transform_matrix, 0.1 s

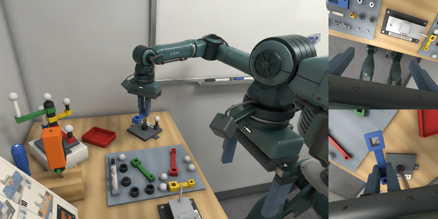R 484 -406 149, -1 0 -100, 75 -66 -1, 13. L 414 78 271, 0 0 -100, 0 -100 0, 110. Base. Camera 645 306 555, -28 -84 -47, -96 29 5
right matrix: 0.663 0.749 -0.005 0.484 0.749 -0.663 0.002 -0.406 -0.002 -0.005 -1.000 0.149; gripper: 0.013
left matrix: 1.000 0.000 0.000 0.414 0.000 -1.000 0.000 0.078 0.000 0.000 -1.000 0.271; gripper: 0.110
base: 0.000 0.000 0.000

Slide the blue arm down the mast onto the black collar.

right matrix: 0.326 0.945 -0.006 0.481 0.945 -0.326 0.000 -0.435 -0.002 -0.005 -1.000 0.176; gripper: 0.000
